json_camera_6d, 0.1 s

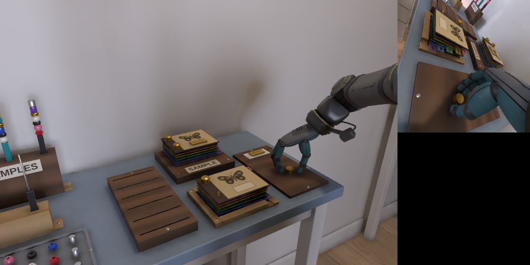R 221 86 734, 1 92 40, -97 -8 21, 29, tips 13 19 104, 20 60 105, 5 60 105. Base. Camera 399, -2 -92 -40
{"arm": {"position": [0.221, 0.086, 0.734], "rotation": [-0.226, 0.394, -0.891, -0.974, -0.078, 0.213], "gripper": 0.029, "thumb": [0.013, 0.019, 0.104], "index": [0.020, 0.060, 0.105], "middle": [0.005, 0.060, 0.105]}, "base": [0.000, 0.000, 0.000]}

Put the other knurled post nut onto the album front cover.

{"arm": {"position": [0.221, 0.086, 0.735], "rotation": [-0.227, 0.394, -0.891, -0.974, -0.078, 0.214], "gripper": 0.023, "thumb": [0.013, 0.022, 0.104], "index": [0.020, 0.057, 0.105], "middle": [0.005, 0.056, 0.105]}, "base": [0.000, 0.000, 0.000]}
